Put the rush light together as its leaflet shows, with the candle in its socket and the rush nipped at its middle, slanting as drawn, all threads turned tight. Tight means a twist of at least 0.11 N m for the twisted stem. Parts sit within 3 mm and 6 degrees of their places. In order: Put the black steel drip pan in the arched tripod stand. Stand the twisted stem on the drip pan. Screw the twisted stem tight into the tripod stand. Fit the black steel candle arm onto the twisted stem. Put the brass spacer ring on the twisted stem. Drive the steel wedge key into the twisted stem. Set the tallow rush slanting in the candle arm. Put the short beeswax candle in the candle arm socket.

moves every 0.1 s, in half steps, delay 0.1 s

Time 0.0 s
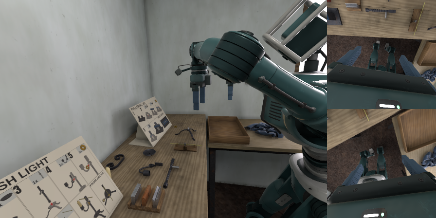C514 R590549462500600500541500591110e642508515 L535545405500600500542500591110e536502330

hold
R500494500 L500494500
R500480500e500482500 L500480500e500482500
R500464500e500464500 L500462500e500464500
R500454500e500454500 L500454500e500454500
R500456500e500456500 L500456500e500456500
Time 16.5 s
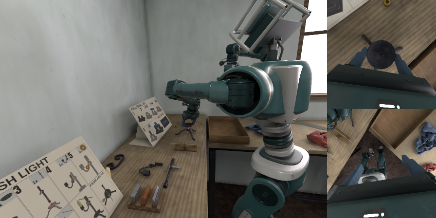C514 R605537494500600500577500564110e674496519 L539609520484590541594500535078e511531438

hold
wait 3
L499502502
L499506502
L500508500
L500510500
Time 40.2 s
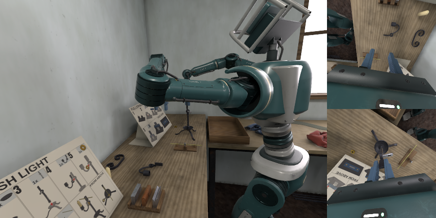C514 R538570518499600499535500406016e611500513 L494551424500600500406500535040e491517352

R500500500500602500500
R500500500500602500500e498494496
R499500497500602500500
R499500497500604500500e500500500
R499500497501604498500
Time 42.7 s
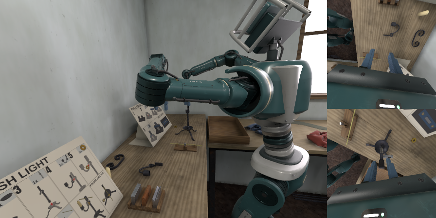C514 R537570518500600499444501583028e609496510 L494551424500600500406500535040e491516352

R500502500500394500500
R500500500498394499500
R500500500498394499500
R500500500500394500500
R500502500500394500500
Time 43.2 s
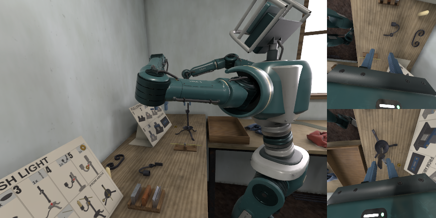C514 R537570518500600499400500499028e610501514 L494551424500600500406500535040e491516352

R500500500500392500500
R500500500500392500500e502508504
R498500499500392500500
R498500499498392499500
R500500500498394499500
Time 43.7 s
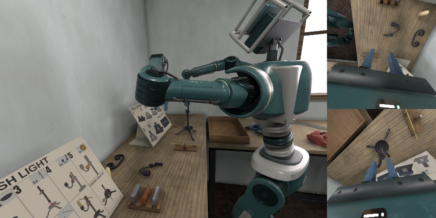C514 R537570518500600500447500415028e611505515 L494551424500600500406500535040e491517352

R500500500499398502500
R500500500499424502500
R500502500500454500500
R500500500500480500500
hold
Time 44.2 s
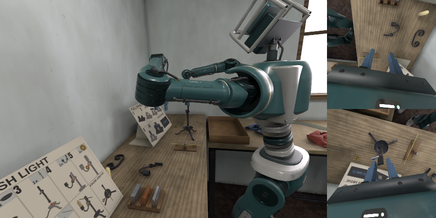C514 R537570518500600499518499402028e612508517 L494551424500600500406500535040e491517352

hold
hold
R501500503500496500500
R499500504500492500472
R499502504500494500500
hold
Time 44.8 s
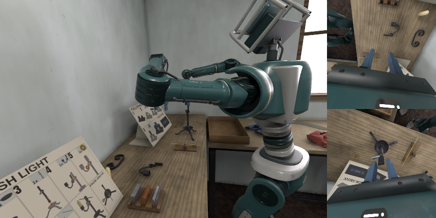C514 R537570519500600499526500403022e612508517 L494551424500600500406500535040e491517352

hold
R502502501500504500500
R502502501500526500500
R499502502501554498500
R500500500500580500500e495486494
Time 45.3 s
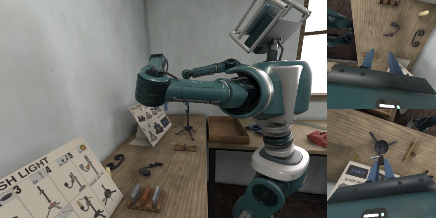C514 R537570519500600499519500402016e612508517 L494551424500600500406500535040e491517352

R502500501500600500500
R501500503500608500500
R500500500500608500500
R500500500500610500500
R500500500501610498500e496480488
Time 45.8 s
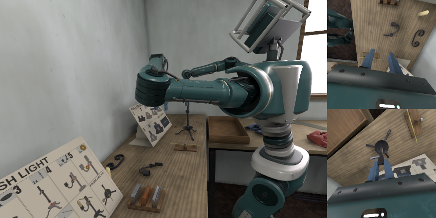C514 R537570519500600499444499417016e611505516 L494551424500600500406500535040e491517352

R500500500501608498500
R502500501501608498500
R502500501501610498500
R502500501501608498500
R500500500501608498500
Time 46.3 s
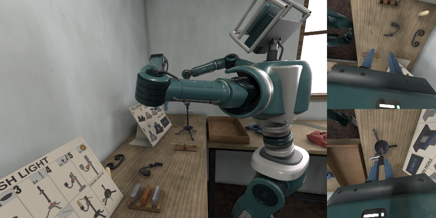C514 R537570519500600499401500514016e611501513 L494551424500600500406500535040e491517352

R500500500503608499500
R501498503501610498500e492476480
R501498503501604498500
R500498500501576498500
R500498500500546500512
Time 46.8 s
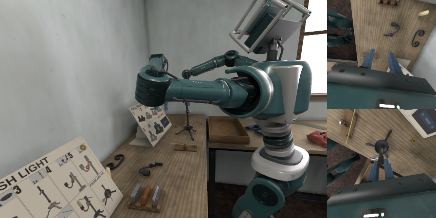C514 R537570519500600499458501591016e609496510 L494551424500600500406500535040e491517352

R500498500500522500500
hold
hold
R500502500501496498500
R500502500500474500500
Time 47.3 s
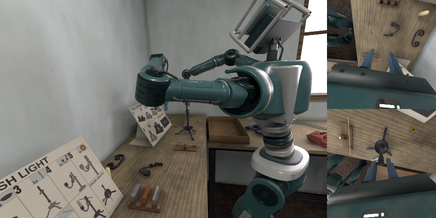C514 R537570519500600499479501598028e609494509 L494551424500600500406500535040e491517352

R500500500500446500500
R500500500500420500500
R500500500500402500500
R500500500498394499500
R500502500498394499500
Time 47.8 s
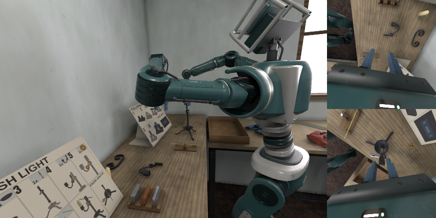C514 R537570519500600500430500572028e610497511 L494551424500600500406500535040e491517352

R500500500500394500500
R500500500500392500500
R498500499500392500500
R500502500500392500500
R500500500500394500500
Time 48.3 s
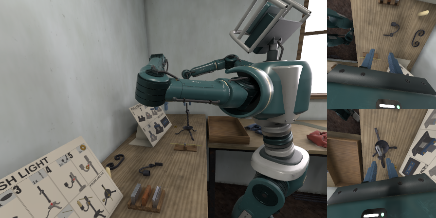C514 R537570519500600499402500481028e611502514 L494551424500600500406500535040e491517352

R500500500498394499500e504510505
R500500500498394499500
R498500499499394502500
R500500500499394502500
R500500500500398500500
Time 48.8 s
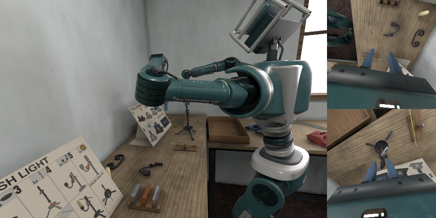C514 R537570519500600499463499407028e611506516 L494551424500600500406500535040e491517352

R501502498500424500500
R500500500500454500500
R500500500500478500500
hold
hold
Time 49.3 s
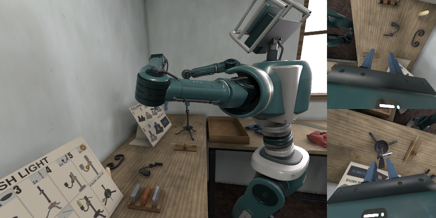C514 R537570519500600500521500402028e612508517 L494551424500600500406500535040e491517352

hold
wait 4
R501502503500496500500
R499502504500492500472
R499502504500494500500
hold
